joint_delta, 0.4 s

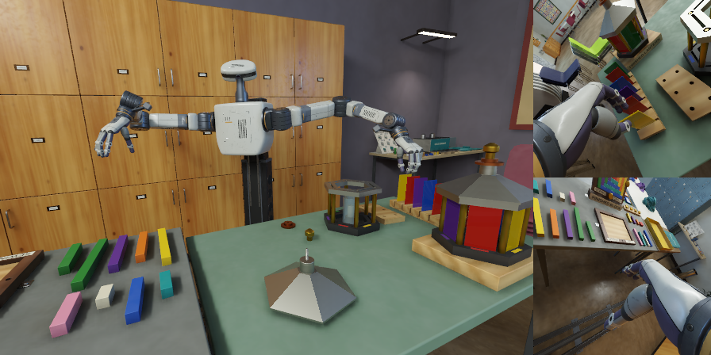R joints 94 57 -80 104 68 -77 47, 601 -271 283, 0 0 -100, 100 0 0, 96, tips 15 -12 123, 21 106 124, 4 106 125, -13 107 122, -28 104 102. L joints 74 131 -95 86 114 -38 -19, 158 781 163, 0 0 -100, -82 -58 0, 21, tips 15 -29 124, 23 -65 125, 6 -65 125, -10 -40 66, -22 -39 59. Torso joints 650. Base. Camera 1306 611 368, -91 -35 -21, -35 93 -4

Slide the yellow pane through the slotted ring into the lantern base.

L512494477495499514494485t500493500i500507500m500509500r500500500l500500500 B500500500
